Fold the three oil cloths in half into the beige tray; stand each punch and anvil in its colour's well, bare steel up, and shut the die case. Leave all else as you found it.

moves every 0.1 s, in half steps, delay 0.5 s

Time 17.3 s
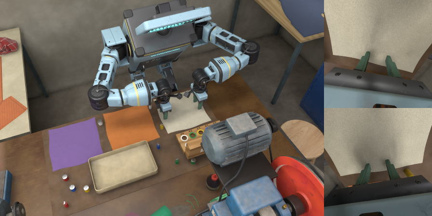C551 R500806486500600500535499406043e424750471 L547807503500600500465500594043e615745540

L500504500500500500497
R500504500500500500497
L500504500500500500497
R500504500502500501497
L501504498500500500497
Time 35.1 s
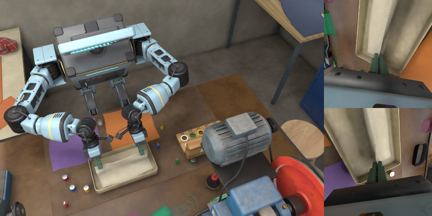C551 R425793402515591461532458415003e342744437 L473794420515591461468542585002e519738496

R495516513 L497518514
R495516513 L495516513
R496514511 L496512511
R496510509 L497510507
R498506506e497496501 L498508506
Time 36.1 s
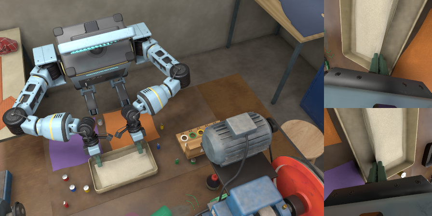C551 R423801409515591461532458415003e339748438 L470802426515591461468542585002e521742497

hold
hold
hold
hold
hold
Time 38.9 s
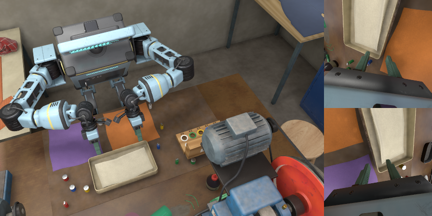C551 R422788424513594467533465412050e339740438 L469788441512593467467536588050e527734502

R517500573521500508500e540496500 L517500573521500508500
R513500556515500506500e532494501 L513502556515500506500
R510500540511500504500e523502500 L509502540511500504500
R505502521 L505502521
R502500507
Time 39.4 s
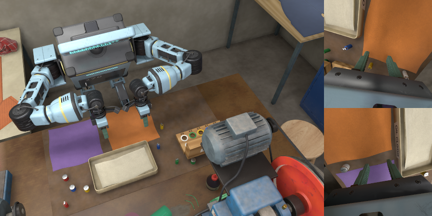C551 R428788448505599487535486407050e351740437 L475789465504599487465514593050e538735514

hold
hold
R501508498 L500508500
R498518499 L500516500
R498528499 L498526499
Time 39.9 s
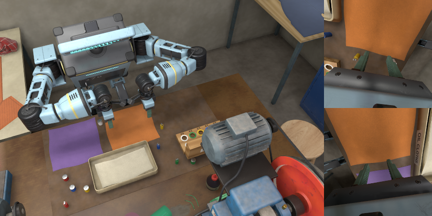C551 R431788461500600500535500406050e359740437 L479789478500600499465500594050e543736521

R498532499 L498532499
R497536501 L498536499
R497536501 L498536499
R497536501 L497536501
R498534499 L497536501
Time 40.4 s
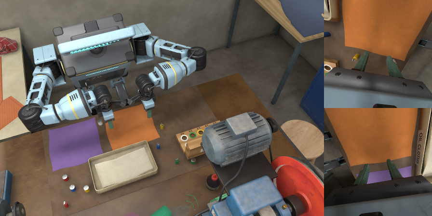C551 R431790462500600500535500406050e359741437 L479791478500600500465500594050e543737521

R497534501 L498532499
R498530499 L498528499
R500522500 L500522500
R500516500 L500518500
hold
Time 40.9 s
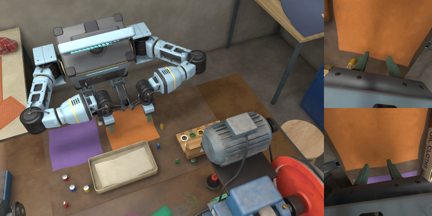C551 R430800462500600500535500406050e358748436 L478801478500600499465500594050e543743520

hold
R500506500500500500497 L500506500501500498497
Le499494497
L500506500500500500500
R501506498500500500497 L501506498499500502497
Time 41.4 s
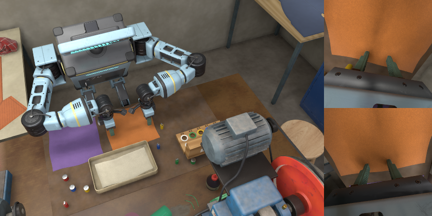C551 R430806462500600500535500406050e358750436 L478807478500600499465500594050e543746520

hold
R501506498500500500497 L501506498500500500497
hold
R501506498500500500497 L501506498500500500497
hold
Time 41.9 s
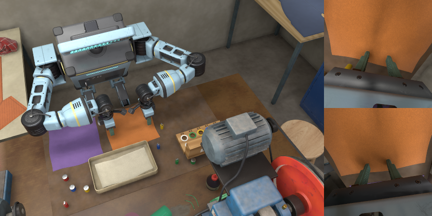C551 R430806462500600500535500406048e358750436 L477807478500600500465500594048e542745519

R500506500500500500497 L501506498500500500497
hold
R501506498500500500497 L500506500500500500497
hold
R501506498500500500497 L500506500500500500497
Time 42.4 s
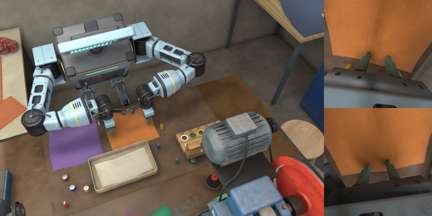C551 R430806462500600500535500406043e358750436 L477807478500600500465500594043e543745519

hold
R500506500500500500497 L501506498500500500497
hold
R501506498500500500497 L501506498500500500497
hold
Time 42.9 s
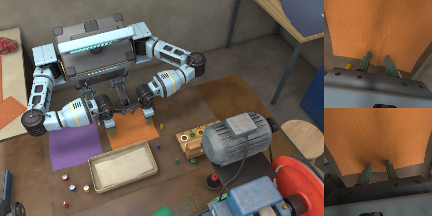C551 R430806462500600500535500406038e358750436 L477807478500600500465500594038e543745519

R501506498500500500497 L502506501500500500497
hold
R498506499500500500497 L501506498500500500497
hold
R501506498500500500497 L501506498500500500497
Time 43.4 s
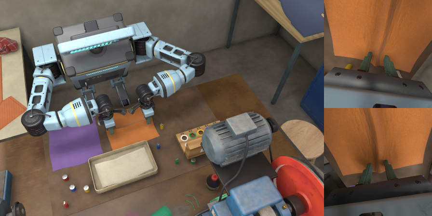C551 R430806462500600500535500406034e358750436 L477807478500600500465500594035e542745519

hold
R501506498500500500497 L502506501500500500497
hold
R499506497500500500497 L501506498500500500497
hold
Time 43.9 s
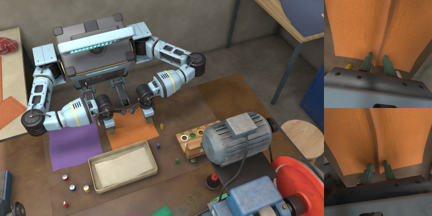C551 R430806462500600500535500406029e358750436 L477807478500600500465500594029e543745519

R500506500500500500497 L503506499500500500497
hold
R501506498500500500497 L502506501500500500497
hold
R499506497500500500497 L500506500500500500497
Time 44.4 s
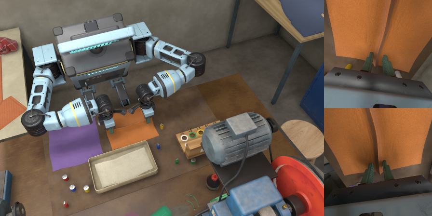C551 R430806462500600500535500406025e358750436 L477807478500600500465500594026e543745519

hold
R501506498499500502497 L501506498500500500497
hold
R501506498500500500497 L503506499500500500497
hold
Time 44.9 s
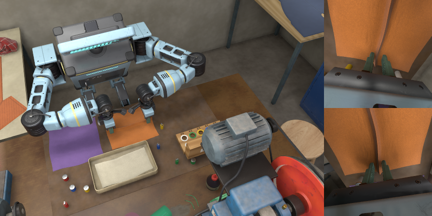C551 R430806462501600500535500406020e358751436 L477807478500600500465500594021e543745520

R499506497500500500497 L501506498500500500497
Re498494499
R498506499500500500497 L502506501500500500497
hold
R501506498500500500497 L503506499501500498497
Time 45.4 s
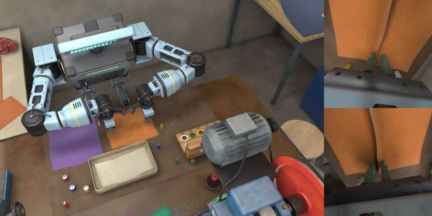C551 R430806462500600500535500406016e358751436 L477807478500600500465500594017e543745520

hold
R501506498500500500497 L501506498500500500497
hold
R501506498500500500497 L500506500500500500497
hold
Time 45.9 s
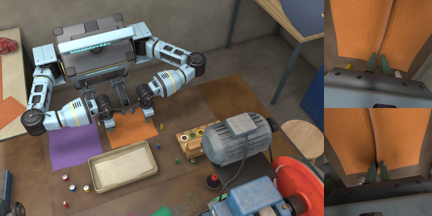C551 R430806462500600500535500406011e358749436 L477807478500600499465500594012e543745519

hold
hold
L499506502502500501497
hold
hold
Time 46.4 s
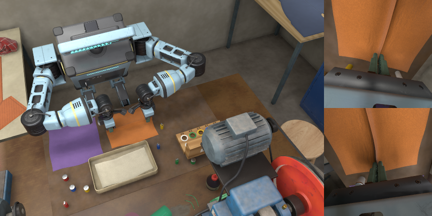C551 R430806462500600500535500406003e358749436 L478807478500600499465501594005e543745519

hold
hold
L501506503502500501507
hold
hold
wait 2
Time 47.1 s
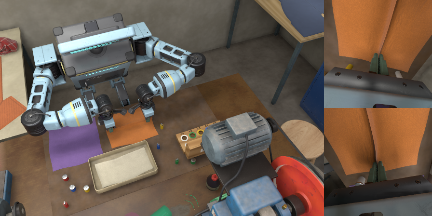C551 R430806462500600500535500406003e358749436 L478807478500600499465501594002e543745519

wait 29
R498496499 L499496502500500500490
R498486499 L497486501
R496472499 L497472501
R496462499 L496462500
R496458499 L496458499
R498458499 L498460499
R498460499 L500460500e497474501
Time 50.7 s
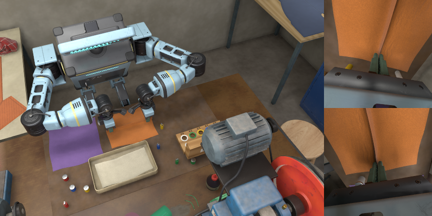C551 R430805461500600500535500406003e358749436 L477806478500600500465500594002e543745519

R501460498 L500458500e497474501
R500460500 L500460500e497476501
R500460500 L500460500
R500460500 L500458500
R500460500 L500460500
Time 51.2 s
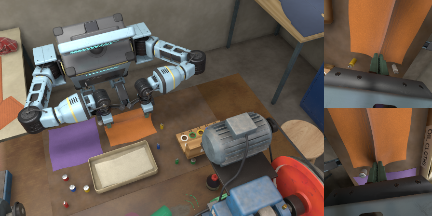C551 R429794461501600500535499406003e357743436 L477795478500600500465500594002e542739519

R500460500 L498460499
R500460500e499470504 L500460500
R500462500e500472504 L500462500e497484501
R500468500 L500468500e496484500
R500476500 L499478502e499484504
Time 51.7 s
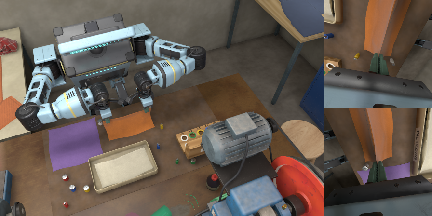C551 R429784461501600500535499406003e357739437 L477785478500600500465500594002e542734520

R500482500 L500482500
R500488500 L500488500
hold
hold
hold
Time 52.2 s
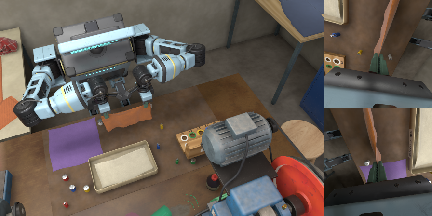C551 R429774461500600500535500406003e358732438 L477775478500600500465500594002e541729520

hold
hold
R500494487498500499500 L500494487498500499500
R499486474496500499500 L499484474496500499500
R500476460494500498500 L500474461493500497500
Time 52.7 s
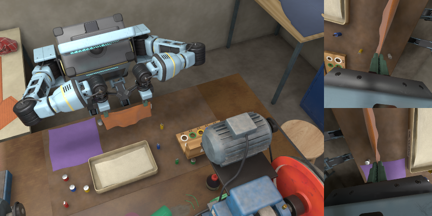C551 R429772461500600500535500406003e358732438 L477773478500600500465500594002e541728520

R499470451491500496500 L501470451491500496500
R499470446491500496500 L501472447491500496500
R500476444491500496500e486486503 L497476445491500496500
R497486441489500496500e484490503 L496484443489500496500
R495494438489500496500e480496501 L495494440489500496500
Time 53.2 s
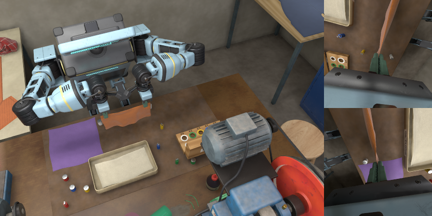C551 R429770456501600497535497407003e356730438 L477770473501600497465503594002e539726518

R494500438489500496500 L492500437489500496500
R492500437489500496500 L492500437489500496500
R492500437489500496500 L493498440489500496500
R494500438489500496500 L493498440489500496500e471494474
R494500438489500496500 L491500439489500496500e472494477
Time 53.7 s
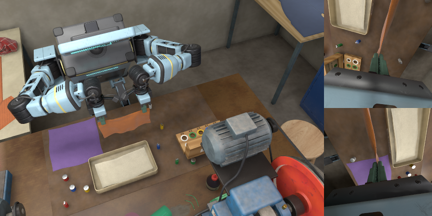C551 R429764441505599488535487407003e352728439 L476765458504599488465513593002e533724512

R494500436489502496500 L492500437487500495500e471494476
R492500437489502496500 L494498438487500495500
R494498438489500496500 L493498440489500496500
R494498438489500496500 L493500440491500496500
R495500438491500496500 L493500440489500496500
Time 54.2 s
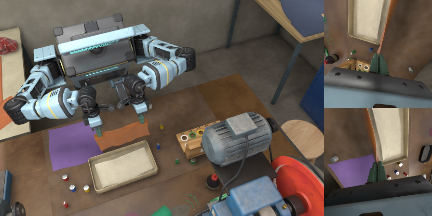C551 R427764424509597478535477409003e348730438 L474765441508597479466522591002e525723505

R504504439491500496500 L503504441489500496500
R514508441491500496500 L514508441491500496500
R521512444491500496500e518504498 L522510442490500498500
R523514445491500496500e524502498 L521512444490500498500
R520516446491500496500 L522516446491500496500
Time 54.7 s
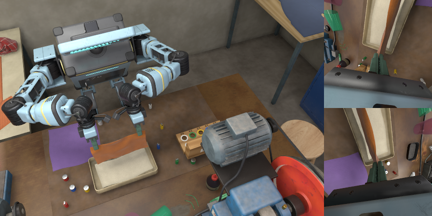C551 R425764407512595469533467411003e346731438 L472765425512595470467533589002e517724498

R518522451493500497500 L518522451493500497500e480510484
R515530461 L516530459
R511536470 L511534470
R508530479 L508532479
R506522485 L506522485
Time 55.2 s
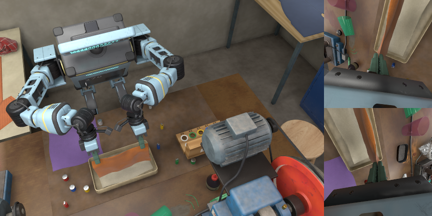C551 R429767392514591462532460414003e351733437 L476768410514591462468541586002e512727494

R503512493 L503510493
hold
hold
hold
hold
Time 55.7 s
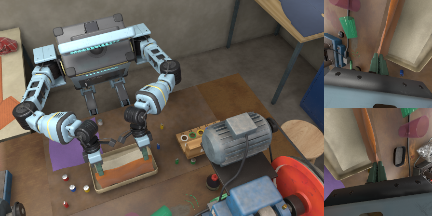C551 R432775384515591461532458415003e355737437 L479776402515591460468542585002e509731491

hold
hold
hold
hold
hold
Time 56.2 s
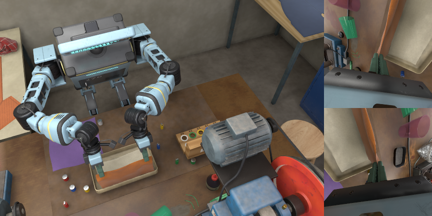C551 R432776384515591461532458415003e355738437 L479776401515591460468542585002e509732491

hold
R501502496 L501504496
R504506495 L502508494
R500510504 L497510503
R495512513 L495510513
